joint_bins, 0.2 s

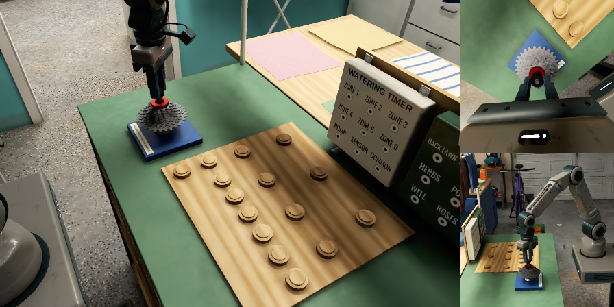R joints -25 21 7 107 -3 53 -101, 460 244 1004, 0 0 -100, -70 -71 0, 27. Torso joints 516. Base. Camera 230 -464 1461, 39 63 -67, 86 -51 1

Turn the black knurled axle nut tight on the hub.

116 128 114 128 133 127 206 0 128 128 128 128
